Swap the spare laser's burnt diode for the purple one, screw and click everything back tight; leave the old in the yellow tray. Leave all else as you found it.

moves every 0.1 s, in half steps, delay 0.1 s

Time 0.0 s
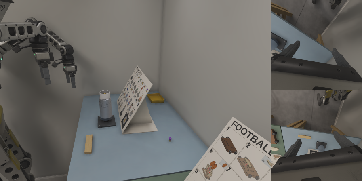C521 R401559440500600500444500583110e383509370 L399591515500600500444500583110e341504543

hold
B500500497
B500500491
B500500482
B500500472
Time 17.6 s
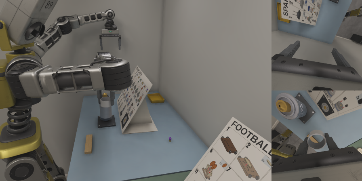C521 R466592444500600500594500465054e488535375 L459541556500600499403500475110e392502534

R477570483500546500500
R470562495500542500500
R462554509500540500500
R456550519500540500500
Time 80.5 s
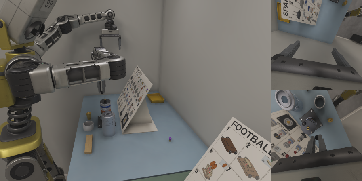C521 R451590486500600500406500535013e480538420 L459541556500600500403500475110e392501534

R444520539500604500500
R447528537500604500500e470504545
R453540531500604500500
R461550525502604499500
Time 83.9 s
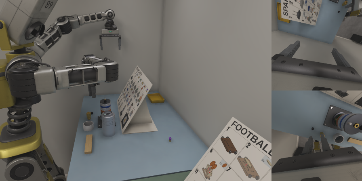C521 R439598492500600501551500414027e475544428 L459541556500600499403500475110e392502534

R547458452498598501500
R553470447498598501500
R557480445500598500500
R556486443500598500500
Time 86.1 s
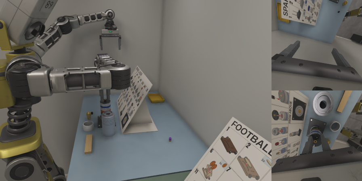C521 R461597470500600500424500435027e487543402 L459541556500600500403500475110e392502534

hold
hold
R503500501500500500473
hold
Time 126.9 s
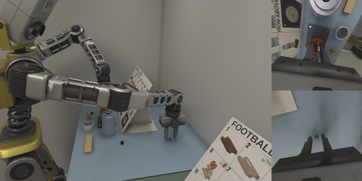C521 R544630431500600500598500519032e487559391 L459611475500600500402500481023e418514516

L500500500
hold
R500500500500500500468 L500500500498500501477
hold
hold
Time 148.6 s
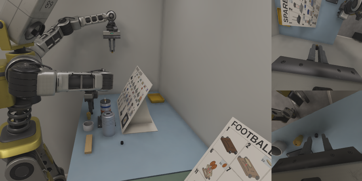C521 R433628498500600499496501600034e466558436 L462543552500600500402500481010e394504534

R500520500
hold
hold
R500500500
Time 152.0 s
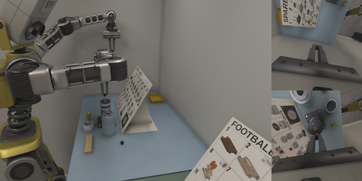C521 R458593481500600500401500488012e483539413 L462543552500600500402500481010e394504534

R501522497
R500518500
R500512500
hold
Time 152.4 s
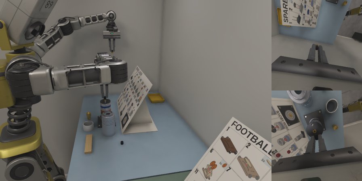C521 R458597480500600500401500488012e483541413 L462543552500600500402500481010e394504534

hold
R501502502500550500500
R501502502500598500500
R501502502500616500500
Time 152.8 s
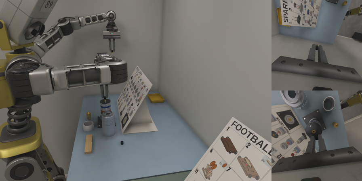C521 R458597480500600500403500523012e483541413 L461543552500600500402500481010e394504534

R503502501500618500500
R503502501500620500500
R503502501500620500500
R503502501500620500500
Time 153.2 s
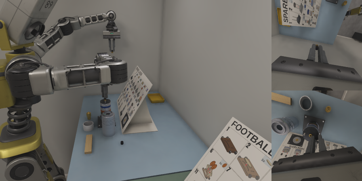C521 R458597480500600500446500584012e483541413 L461543552500600500402500481010e394504534

R503502501500620500500
R503502501500620500500
R503502501500620500500
R503502501500618500500
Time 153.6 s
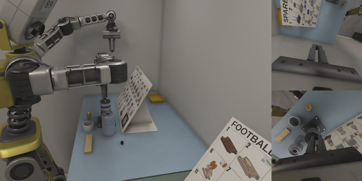C521 R458597480500600500532500595012e484541413 L461543552500600500402500481010e394504534

R502502499500618500500
R502502499500620500500
R502502499500620500500
R502502499500618500500
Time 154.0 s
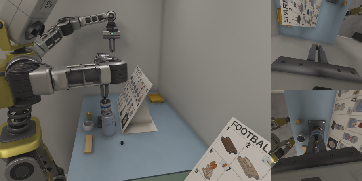C521 R458597481500600501594500535012e484541412 L462543552500600500402500481010e394504534

R502502499498618501500
R502502499498618501500
R502502499500618500500
R502502499500618500500e501492497
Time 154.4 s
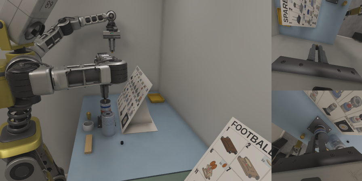C521 R458597481500600500580500440012e483541413 L462543552500600500402500481010e394504534

R502502499500618500500
R500502500500618500500
R500502500500618500500
R500502500500618500500
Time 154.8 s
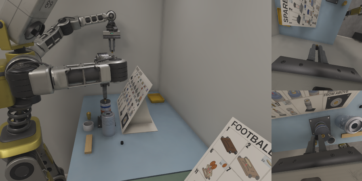C521 R458597480500600500504500400012e483540413 L462543552500600500402500481010e394504534

R500502500500618500500
R500502500500618500500
R500502500500608500500
R500502500500568500500
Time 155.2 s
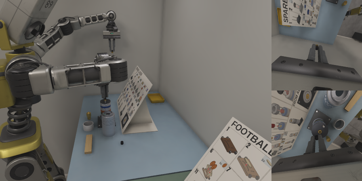C521 R458597480500600500427500432012e483540413 L462543552500600500402500481010e394504534

hold
R501502502500504500500
hold
R501502502500492500510
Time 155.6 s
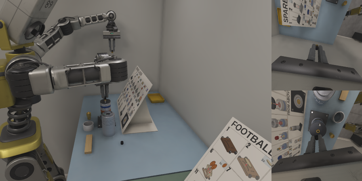C521 R458597480500600500420500441012e483540413 L461543552500600500402500481010e394504534

R501500502500450500500
R500500500500406500500
R500498500500384500500
R500498500500382500500
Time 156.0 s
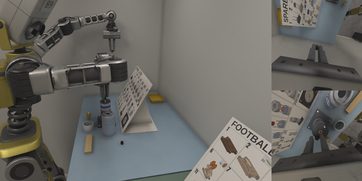C521 R459597480500600500466500406022e483540413 L462543552500600500402500481010e394504534

R500500500500382500500
R498500501500382500500
R500500500500382500500
R500500500500382500500
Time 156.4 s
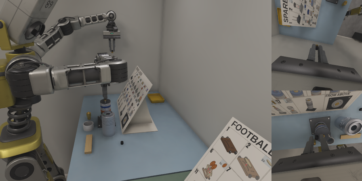C521 R458597480500600500541500409022e483541413 L462543552500600500402500481010e394504534

R500500500500382500500
R500500500500382500500
R500500500500382500500
R500500500500384500500
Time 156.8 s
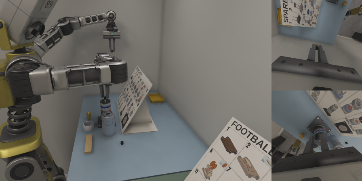C521 R458597480500600500599500486022e483541413 L462543552500600500402500481010e394504534

R500500500500384500500
R500500500500382500500
R500500500500382500500
R500500500500382500500
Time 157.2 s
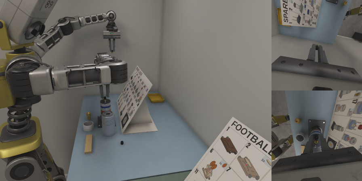C521 R458597480500600500574500567022e483542413 L462543552500600500402500481010e394504534

R500500500500382500500
R500500500500382500500
R500500500500382500500
R500500500500382500500
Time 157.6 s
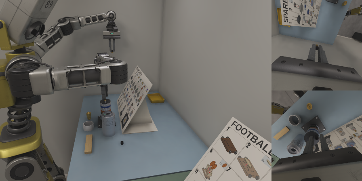C521 R458597480500600500494500600022e484542413 L462543552500600500402500481010e394504534

R500500500500382500500
R500500500500382500500
R500500500500384500500
R500500500500384500500
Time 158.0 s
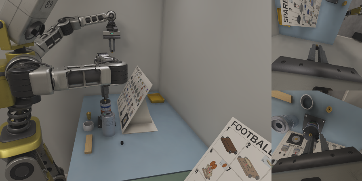C521 R458597480500600500419500559022e484542412 L462543552500600500402500481010e394504534

R500500500500382500500
R500500500500390500500
R500500500499432498500
R500500500499484498478
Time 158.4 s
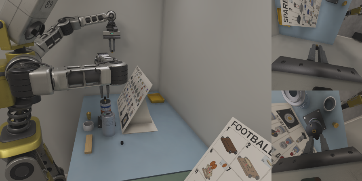C521 R459597480500600500400500492022e484542412 L462543552500600500402500481010e394504534

R500500500500544500500
R503500501500594500500
R503500501500614500500
R503500501500618500500e500494500
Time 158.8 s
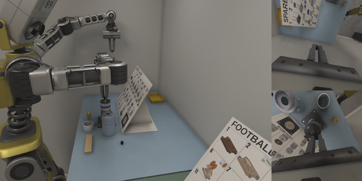C521 R458597480500600500410500544013e483542413 L461543552500600500402500481010e394504534

R503500501500620500500
R503500501500618500500
R503500501500618500500
R503500501500618500500
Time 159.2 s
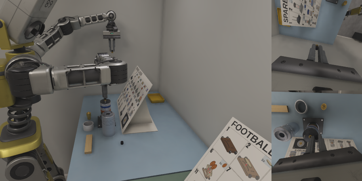C521 R458597480499600500477500597013e483542413 L462543552500600500402500481010e394503534

R503500501499620498500
R503500501499620498500
R502500499499618498500
R502500499499618498500e500492500 Le499500498
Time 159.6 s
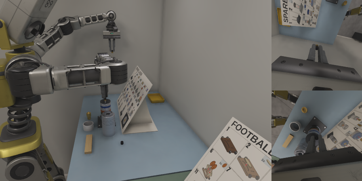C521 R458597480499600500552500585013e483542413 L461543552500600500402500481010e394503534

R502500499500618500500
R502500499500618500500
R502500499499618498500
R502500499499618498500
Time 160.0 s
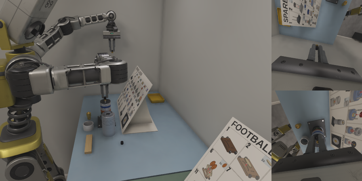C521 R458597480500600500600500502013e484541412 L462543552500600500402500481010e394503534

R502500499500618500500
R502500499500618500500
R502500499500618500500
R502500499500618500500
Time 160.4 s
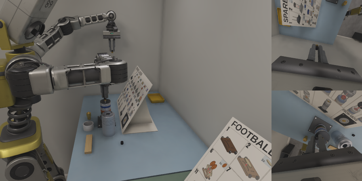C521 R458597480500600500573500431013e484541412 L461543552500600500402500481010e394503534

R502500499500618500500e500494500
R502500499500618500500
R502500499500616500500
R502500499500616500500
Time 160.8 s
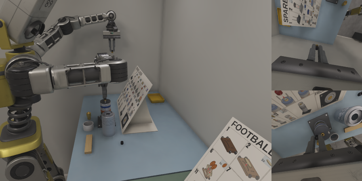C521 R458597480500600500493500400013e484540412 L461543552500600500402500481010e393503534

R502500499500618500500
R502500499500610500500e500494500
R502500499500570500500 Le503506496
Re500496500
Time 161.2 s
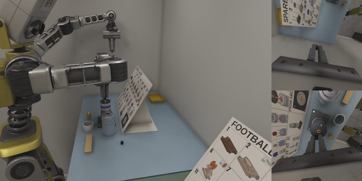C521 R458597480500600500423500437013e484540412 L462543552500600500402500481010e393503534

Le502504499
hold
hold
R502500499500450500510
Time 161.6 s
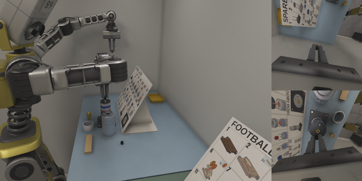C521 R458597480500600500420500440013e484540412 L461543552500600500402500481010e394504534

R502500499500402500500
R500500500500382500500
R498500501500382500500
R498500501500382500500
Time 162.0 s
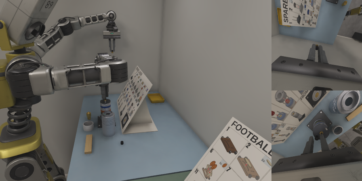C521 R459597480500600500487500401023e484541412 L462543552500600500402500481010e394504534

R498500501500382500500
R500500500500382500500
R500500500502382499500
R500500500502382499500
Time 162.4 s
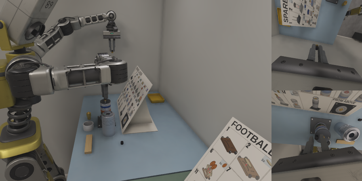C521 R458597480500600500569500427023e484541412 L462543552500600500402500481010e394504534

R500500500500382500500
R501500502500382500500
R500500500500382500500
R500500500500382500500
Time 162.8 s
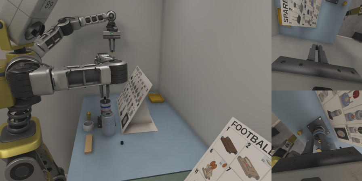C521 R459597481500600500600500497023e484542413 L462543552500600500402500481010e394504534

R500500500500382500500
R500500500500384500500
R500500500500384500500e501494497
R500500500500382500500
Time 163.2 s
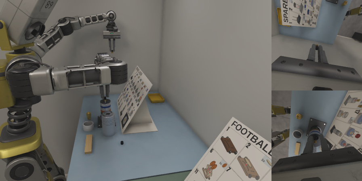C521 R458597480500600500558500582023e483542413 L462543552500600500402500481010e394504534

R500500500500382500500
R500500500500382500500
R500500500500382500500
R500500500500382500500
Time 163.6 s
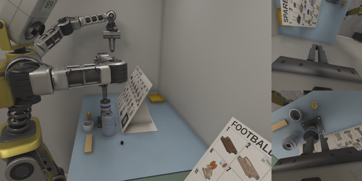C521 R458597480500600500483500599023e483541413 L462543552500600500402500481010e394504534

R500500500500382500500
R500500500500382500500
R500500500500382500500
R500500500500382500500
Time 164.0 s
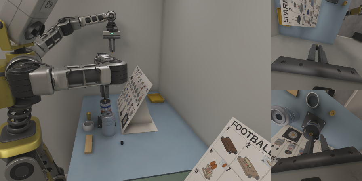C521 R458597480500600500408500539023e483542413 L462543552500600500402500481010e394504534

R500500500500392500500
R500500500500432500500
R500500500500484500478
R500500500500546500500
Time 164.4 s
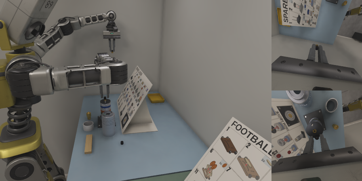C521 R458597480500600500400500490013e483542413 L462543552500600500402500481010e394504534

R502500499500594500500
R502500499500614500500
R502500499500618500500
R502500499500618500500
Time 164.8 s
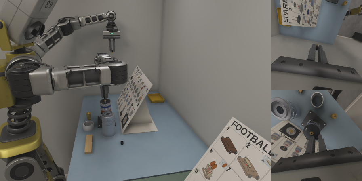C521 R458597480500600500422500563013e484542412 L461543552500600500402500481010e394504534

R502500499500618500500
R502500499500618500500e501492497
R502500499500618500500
R500500500500618500500
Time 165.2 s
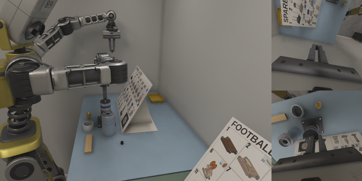C521 R458597480500600500500500600013e484541412 L462543552500600500402500481010e394503534

R500500500500618500500
R500500500500618500500
R502500499500618500500
R502500499500616500500
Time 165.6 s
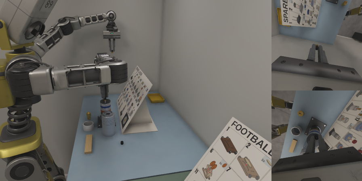C521 R458597480500600500570500571013e484541413 L462543552500600500402500481010e394503534

R502500499500618500500
R501500502500618500500
R501500502500618500500
R503500501500618500500e501492497
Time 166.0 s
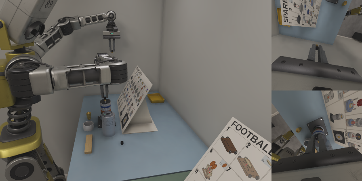C521 R458597480500600500598500480013e483542413 L462543552500600500402500481010e394503534

R503500501500618500500
R503500501500618500500
R503500501500618500500
R503500501500618500500
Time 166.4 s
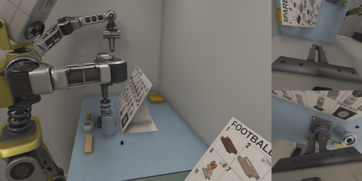C521 R458597480500600500556500417013e483541413 L461543552500600500402500481010e393503534

R503500501500618500500
R503500501500618500500
R503500501500618500500
R503500501499618498500
